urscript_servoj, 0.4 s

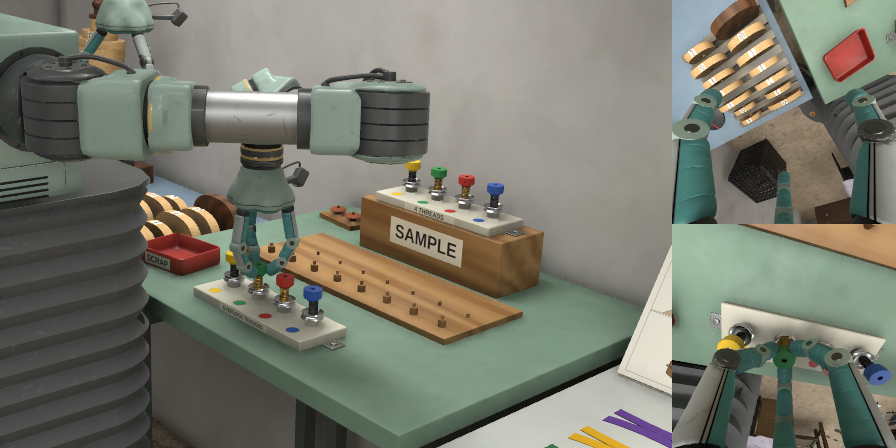R joints 92 48 -98 137 -125 102 -15, 348 -189 66, 0 0 -100, -30 -95 0, 17, tips 0 -16 146, 15 7 146, -15 10 146. L joints 121 51 -95 120 -104 119 -60, 382 231 260, 0 0 -100, 0 -100 0, 142, tips 0 82 147, 71 -41 147, -71 -41 147. Torso joints 301. Base. Camera -494 -1268 559, 64 70 -30, 75 -66 4
servoj([1.6086, 0.8298, -1.7076, 2.3836, -2.1881, 1.7770, -0.2647]) # right
rq_move(225) # right
set_thumb([0.000, -0.016, 0.146]) # right
set_index([0.015, 0.007, 0.146]) # right
set_middle([-0.015, 0.010, 0.146]) # right
servoj([2.1166, 0.8854, -1.6662, 2.1027, -1.8083, 2.0685, -1.0426]) # left
rq_move(0) # left
set_thumb([0.000, 0.082, 0.147]) # left
set_index([0.071, -0.041, 0.147]) # left
set_middle([-0.071, -0.041, 0.147]) # left
set_torso([0.301])
set_base([0.000, 0.000, 0.0000])

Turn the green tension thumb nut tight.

servoj([1.5193, 0.8322, -1.5938, 2.3869, -2.2463, 1.8880, 0.5450]) # right
rq_move(251) # right
set_thumb([0.000, 0.007, 0.134]) # right
set_index([-0.015, -0.005, 0.126]) # right
set_middle([0.010, -0.008, 0.127]) # right
servoj([2.1165, 0.8863, -1.6659, 2.1043, -1.8083, 2.0682, -1.0417]) # left
set_base([0.000, 0.000, 0.0001])
